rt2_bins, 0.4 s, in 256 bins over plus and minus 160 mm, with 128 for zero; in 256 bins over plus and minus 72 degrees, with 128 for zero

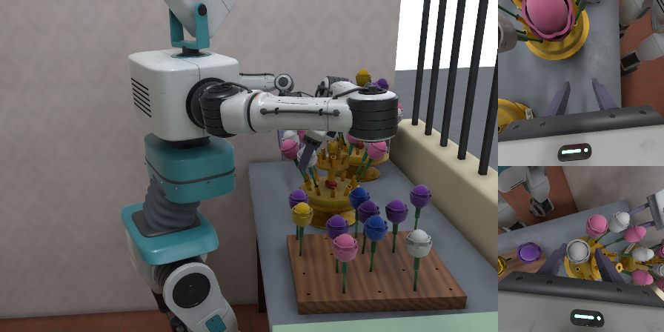R 367 -81 245, 6 53 -84, 76 52 38, 70. L 479 179 142, -11 -40 -91, -96 27 -1, 54. Base. Camera -320 -1118 704, 41 84 -36, 89 -45 -3

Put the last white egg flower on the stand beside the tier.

0 117 115 159 128 129 128 116 128 128 128 128 128 128 147 128 128 128
